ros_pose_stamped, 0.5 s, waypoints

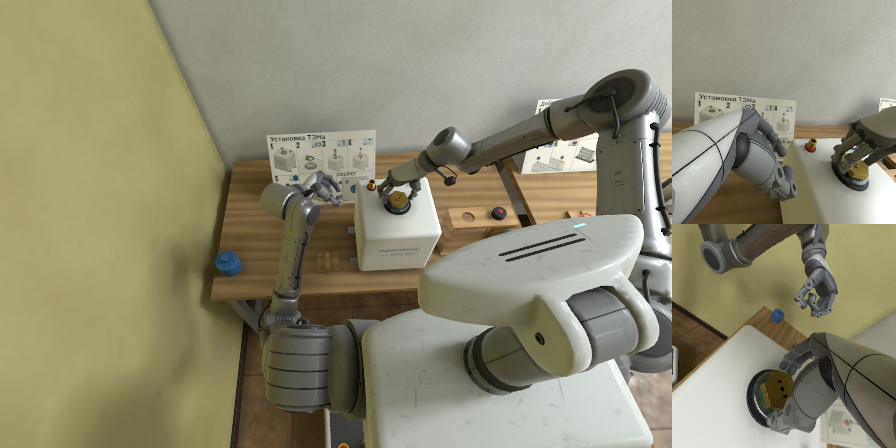R 594 -30 295, 1 0 -100, 5 100 0, 65, tips 12 10 134, 25 91 135, 7 91 135, -11 43 71. L 584 156 343, 2 -71 -70, -100 -6 3, 6, tips 17 -34 122, 19 -67 124, 7 -47 80, -11 -43 71. Base. Camera 2 185 1088, 54 -1 -84, -6 -100 -2
right_pose: {position: {x: 0.5944, y: -0.0300, z: 0.2951}, orientation: {x: 0.027, y: 1.000, z: 0.002, w: 0.005}}
right_gripper: {position: 0.0646}
right_thumb: {thumb_x: 0.0120, thumb_y: 0.0105, thumb_z: 0.1340}
right_index: {index_x: 0.0253, index_y: 0.0914, index_z: 0.1354}
right_middle: {middle_x: 0.0067, middle_y: 0.0911, middle_z: 0.1354}
right_ring: {ring_x: -0.0107, ring_y: 0.0434, ring_z: 0.0712}
left_pose: {position: {x: 0.5836, y: 0.1563, z: 0.3434}, orientation: {x: 0.675, y: -0.629, z: 0.272, w: 0.274}}
left_gripper: {position: 0.0065}
left_thumb: {thumb_x: 0.0170, thumb_y: -0.0344, thumb_z: 0.1219}
left_index: {index_x: 0.0185, index_y: -0.0671, index_z: 0.1237}
left_middle: {middle_x: 0.0071, middle_y: -0.0471, middle_z: 0.0801}
left_ring: {ring_x: -0.0106, ring_y: -0.0432, ring_z: 0.0712}
base: {forward: 0.0000, left: 0.0000, turn_left: 0.000}

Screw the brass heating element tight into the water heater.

right_pose: {position: {x: 0.5943, y: -0.0321, z: 0.2947}, orientation: {x: -0.491, y: 0.871, z: 0.001, w: 0.000}}
right_gripper: {position: 0.0649}
right_thumb: {thumb_x: 0.0114, thumb_y: 0.0101, thumb_z: 0.1340}
right_index: {index_x: 0.0251, index_y: 0.0915, index_z: 0.1354}
right_middle: {middle_x: 0.0067, middle_y: 0.0913, middle_z: 0.1354}
right_ring: {ring_x: -0.0107, ring_y: 0.0434, ring_z: 0.0713}
left_pose: {position: {x: 0.5839, y: 0.1565, z: 0.3432}, orientation: {x: 0.675, y: -0.629, z: 0.272, w: 0.275}}
left_gripper: {position: 0.0066}
left_thumb: {thumb_x: 0.0172, thumb_y: -0.0343, thumb_z: 0.1219}
left_index: {index_x: 0.0185, index_y: -0.0670, index_z: 0.1236}
left_middle: {middle_x: 0.0070, middle_y: -0.0472, middle_z: 0.0803}
left_ring: {ring_x: -0.0106, ring_y: -0.0432, ring_z: 0.0713}
base: {forward: 0.0000, left: -0.0001, turn_left: 0.000}
